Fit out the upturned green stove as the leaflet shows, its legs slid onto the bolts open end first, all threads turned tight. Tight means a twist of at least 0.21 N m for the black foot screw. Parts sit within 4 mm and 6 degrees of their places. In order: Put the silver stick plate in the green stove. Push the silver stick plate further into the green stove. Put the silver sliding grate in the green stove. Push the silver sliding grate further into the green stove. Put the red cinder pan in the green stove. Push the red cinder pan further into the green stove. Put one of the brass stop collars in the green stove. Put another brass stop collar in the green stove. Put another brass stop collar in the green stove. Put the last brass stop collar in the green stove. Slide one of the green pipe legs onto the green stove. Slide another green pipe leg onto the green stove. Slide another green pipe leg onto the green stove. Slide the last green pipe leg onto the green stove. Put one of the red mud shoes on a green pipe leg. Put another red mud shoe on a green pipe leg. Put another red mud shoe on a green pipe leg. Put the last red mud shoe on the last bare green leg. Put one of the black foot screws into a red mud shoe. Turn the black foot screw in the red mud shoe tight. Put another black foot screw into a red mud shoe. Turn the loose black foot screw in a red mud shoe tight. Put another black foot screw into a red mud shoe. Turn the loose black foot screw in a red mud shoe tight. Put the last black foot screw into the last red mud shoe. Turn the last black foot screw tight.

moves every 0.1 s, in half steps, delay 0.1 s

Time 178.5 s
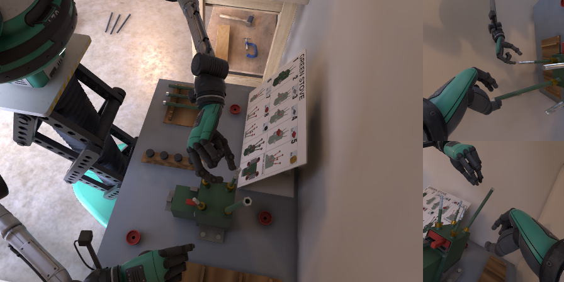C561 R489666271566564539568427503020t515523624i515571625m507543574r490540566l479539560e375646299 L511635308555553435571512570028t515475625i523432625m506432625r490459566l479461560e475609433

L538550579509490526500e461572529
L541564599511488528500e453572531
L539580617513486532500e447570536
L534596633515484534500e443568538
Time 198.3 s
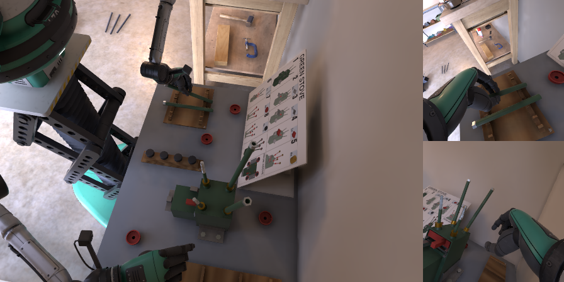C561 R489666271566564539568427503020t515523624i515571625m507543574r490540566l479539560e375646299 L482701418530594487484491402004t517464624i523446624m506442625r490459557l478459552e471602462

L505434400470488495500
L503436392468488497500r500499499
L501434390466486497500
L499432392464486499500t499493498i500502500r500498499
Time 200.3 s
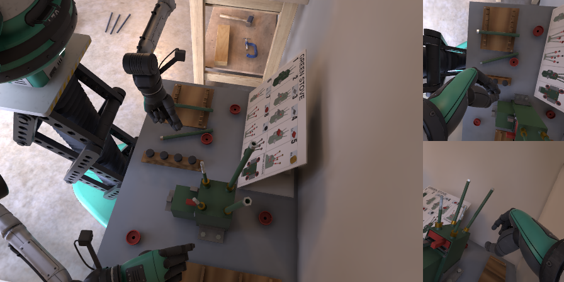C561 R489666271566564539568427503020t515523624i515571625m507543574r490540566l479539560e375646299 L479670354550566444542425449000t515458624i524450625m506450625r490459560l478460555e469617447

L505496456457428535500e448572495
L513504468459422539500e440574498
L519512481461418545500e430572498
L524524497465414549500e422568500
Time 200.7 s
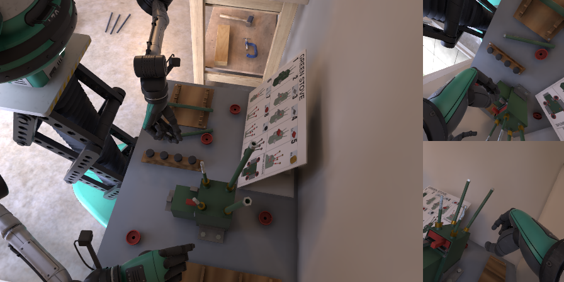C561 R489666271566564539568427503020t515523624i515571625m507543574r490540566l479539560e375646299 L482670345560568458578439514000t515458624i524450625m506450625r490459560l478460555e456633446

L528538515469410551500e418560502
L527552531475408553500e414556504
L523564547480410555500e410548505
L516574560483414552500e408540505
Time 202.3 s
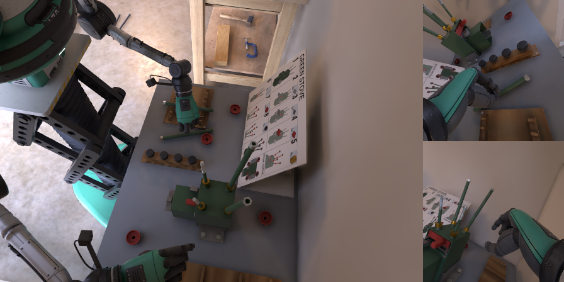C561 R489666271566564539568427503020t515523624i515571625m507543574r490540566l479539560e375646299 L481712381500600500481500598000t515458624i524450625m506450625r490459560l478460555e409651448

hold
L502500498500502500500t501497499i499501499m500501499
Lt500503500i500495500m500495500r500500502l500500502
Lt500512500i501489500m500486500r500502503l501501504
Lt500516500i501483501m500484500r500502504
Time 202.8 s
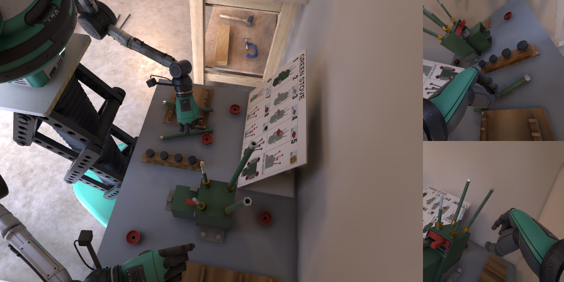C561 R489666271566564539568427503020t515523624i515571625m507543574r490540566l479539560e375646299 L481712381500600500482500598000t515459624i524447625m507447625r490459561l478460556e409651448

Li500487500m500487500r500501503l501501503
Lr500500502l500500502
Ll500500501
Lr500500501
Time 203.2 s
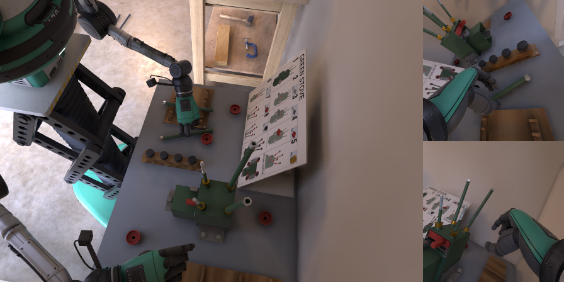C561 R489666271566564539568427503020t515523624i515571625m507543574r490540566l479539560e375646299 L481712381500600500482500598027t515474624i524432625m507432625r490460565l479461560e409651448

L502502500
L502506498
L504510496
L504510496
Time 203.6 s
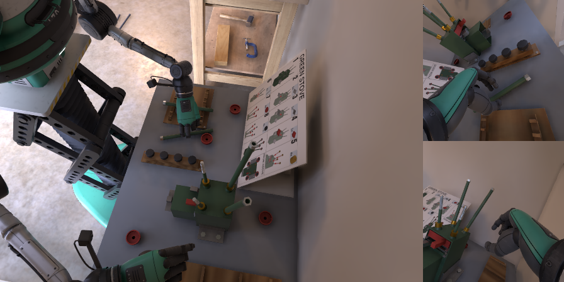C561 R489666271566564539568427503020t515523624i515571625m507543574r490540566l479539560e375646299 L482714380500600500482500598027t515475624i524432625m507431625r490460566l479461560e410651447

L504508496500498500500
L504510498
L502510498e510498508
L502510500e512496516
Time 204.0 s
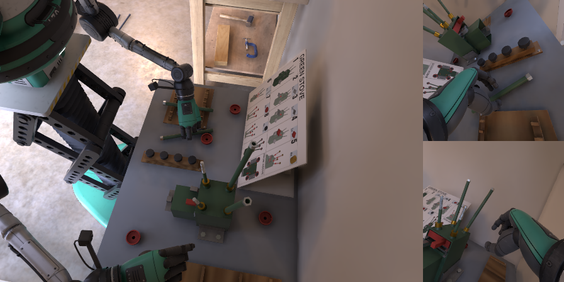C561 R489666271566564539568427503020t515523624i515571625m507543574r490540566l479539560e375646299 L482716379500600500481500598027t515475624i524432625m507431625r490460566l479461560e411651447

L500510502e510498512
L500508500e506498506
L500506500e502500500
L500506500
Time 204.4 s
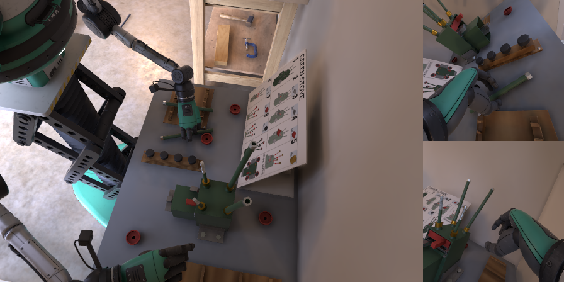C561 R489666271566564539568427503020t515523624i515571625m507543574r490540566l479539560e375646299 L483718380500600500481500598027t515475624i524432625m507431625r490460566l479461560e413651449

L498506500
L500504500
L500504500
L500502500
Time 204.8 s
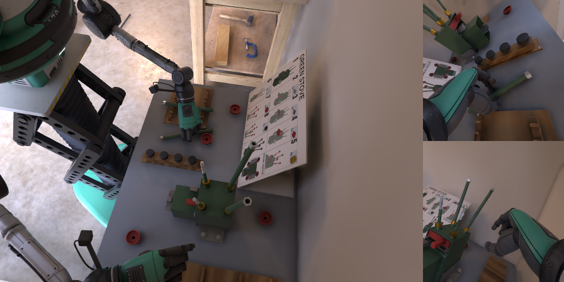C561 R489666271566564539568427503020t515523624i515571625m507543574r490540566l479539560e375646299 L482719380500600500481500598027t515475624i524432625m507431625r490460566l479461560e413651448

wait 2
Lt500497500i500503500m500503500
Lt500495500i500504500m500504500
Li500504500m500504500
Lt500496500i500504500m500504500
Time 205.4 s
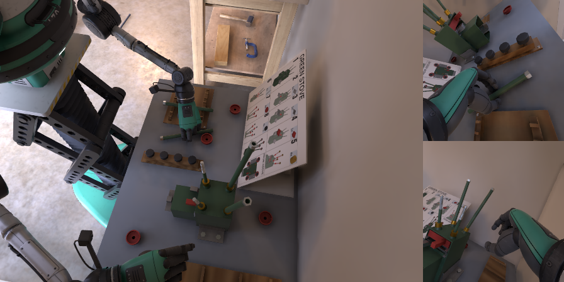C561 R489666271566564539568427503020t515523624i515571625m507543574r490540566l479539560e375646299 L482719380500600500481500598020t515471624i524436625m507435625r490460566l479461560e413651448

Lt500497500i500504500m500504500
Lt500497500i500504500m500504500
Lt500497500i500505500m500505500
Lt500496500i500505500m500505500
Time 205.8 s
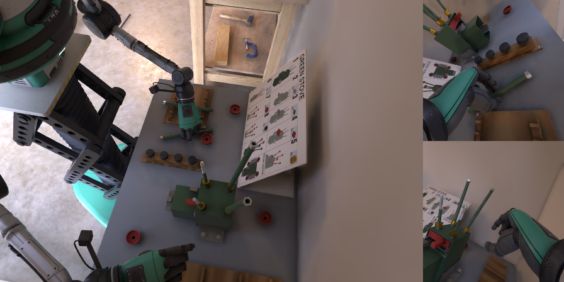C561 R489666271566564539568427503020t515523624i515571625m507543574r490540566l479539560e375646299 L482719380500600500481500598012t515467624i524440625m507440625r490460566l479461560e413651448

Lt500499500i499500500m500505500
Lt500497499i499501499m500501499
Lt500492497i499504498m499502498r500499498l500500498
Lt501487496i499507498m499505497r500500497
Lt501487496r500500497l501500497
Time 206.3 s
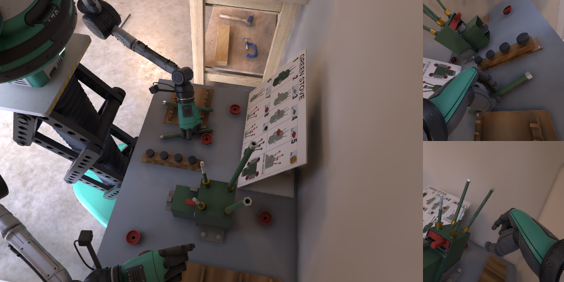C561 R489666271566564539568427503020t515523624i515571625m507543574r490540566l479539560e375646299 L482719380500600500481500598009t515466624i523442625m506441625r490460565l479461559e413651448

Lr500500497
Lr500500497l501499497
Lr500500497
Lr500500497l500500498
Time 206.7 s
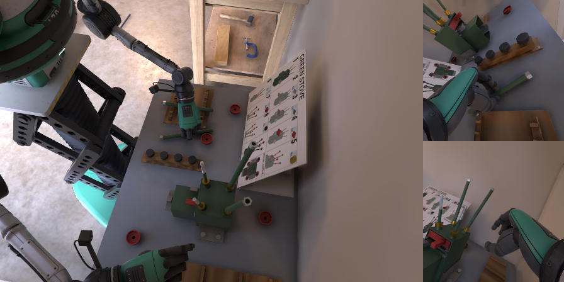C561 R489666271566564539568427503020t515523624i515571625m507543574r490540566l479539560e375646299 L482719380500600500481500598008t515466624i523442625m506442625r490460561l479460555e413651448

Lt501492498i499504499m500503499r500500499l500500499
Lt500498500i500501500m500501500r500500501l500500501
Lt500501500i500499500m500499500
Lt500501500i500499500m500498500
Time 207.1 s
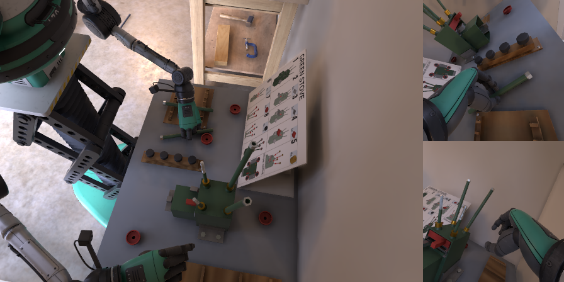C561 R489666271566564539568427503020t515523624i515571625m507543574r490540566l479539560e375646299 L482719380500600500481500598011t515467624i523441626m506441625r490460561l479460555e413651448

Lt500502500i500498500m500498500
Lt500502500i500497500m500497500
Lt500503500i500497500
Lt500501500i500497500m500497500r500500501l500500501
Lt500501500r500500502l500500502
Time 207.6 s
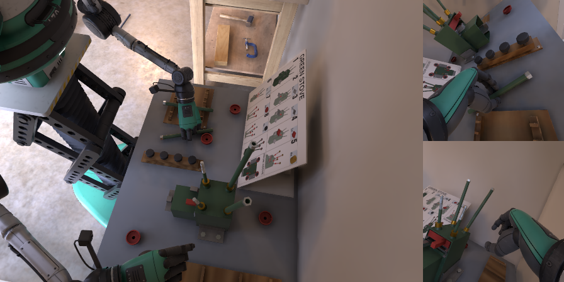C561 R489666271566564539568427503020t515523624i515571625m507543574r490540566l479539560e375646299 L482719380500600500481500598018t515470624i523437626m506437625r491460562l479460556e413651448

Li500498500r500499503
Lr500499503l500500502
Lr500500502l500500502
Lr499500502
L500502500
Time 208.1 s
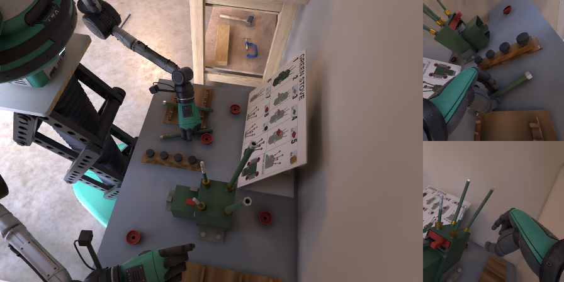C561 R489666271566564539568427503020t515523624i515571625m507543574r490540566l479539560e375646299 L482719380500600500481500598019t515470624i523436626m506436625r490460565l478460559e413651448

Lr500500501l500501501
L500502500
hold
L500500500
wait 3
Li501500500
hold
Lt500499500i500502500m500501500
Lt500495500i500505500m500505500
hold
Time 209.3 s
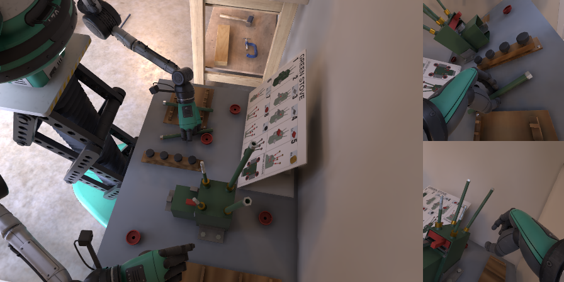C561 R489666271566564539568427503020t515523624i515571625m507543574r490540566l479539560e375646299 L483719379500600500481500598018t515470624i524437625m506437625r490460566l478461560e413651448

Lt500495500i500506500m500505500
Lt500502500i500506500m500501500
Lt500496499i499502499m500502499
Lt501490497i499503498m500504498r500500498l501499498
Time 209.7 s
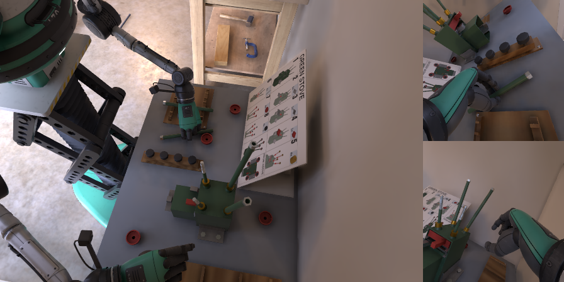C561 R489666271566564539568427503020t515523624i515571625m507543574r490540566l479539560e375646299 L483719379500600500481500598011t515468625i524442626m506441625r490460566l478461560e413651448

Lt502484495i498504497m500506497r500500497
Li499505498l501499497
Li499506498r500500497
Lt501487496r500500497l500500498
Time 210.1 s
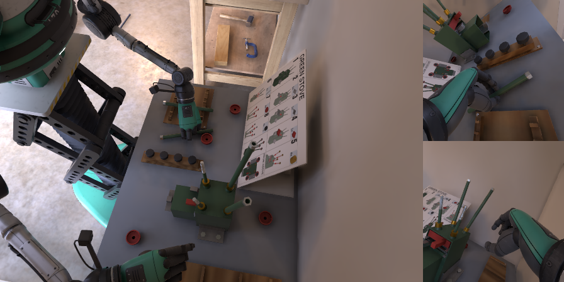C561 R489666271566564539568427503020t515523624i515571625m507543574r490540566l479539560e375646299 L482719380500600500481500598009t515466624i524441625m507441625r490460563l479460557e413651448

Ll500500498
Lr500500497l500500498
hold
L500492500r500499497l500499498
L500482500
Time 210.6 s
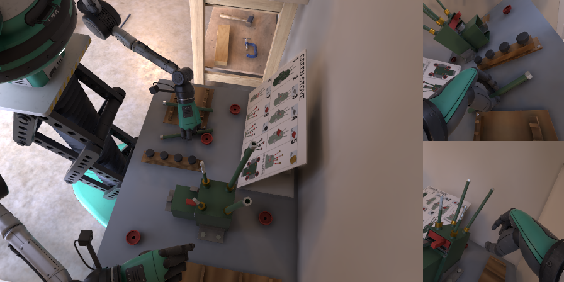C561 R489666271566564539568427503020t515523624i515571625m507543574r490540566l479539560e375646299 L482719380500600500481500598009t515466624i524442625m507441625r490460559l479460554e413651448

L500474500
L500468500r499499498l500499498
L502464500
L502462504
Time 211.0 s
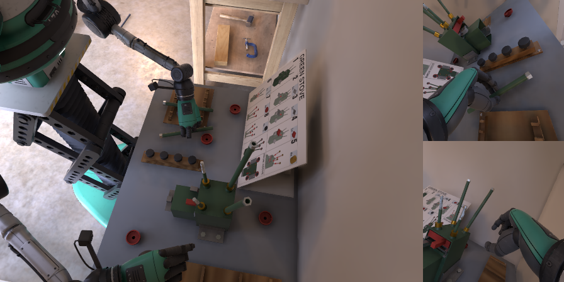C561 R489666271566564539568427503020t515523624i515571625m507543574r490540566l479539560e375646299 L482713380500600500481500598009t515466624i524441625m507441625r490458557l478459552e412651450

L503468522500506500500
L501478546500512500500
L504488564500516500500
L504494572500518500500
